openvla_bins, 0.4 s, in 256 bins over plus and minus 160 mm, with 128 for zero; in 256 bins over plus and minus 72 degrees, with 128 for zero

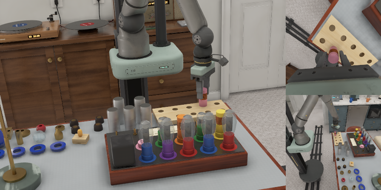R 231 -6 1502, 6 92 40, -58 36 -74, 41. Base. Camera 675, -7 -92 -39

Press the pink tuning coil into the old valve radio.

128 132 130 128 128 128 94 128 128 128
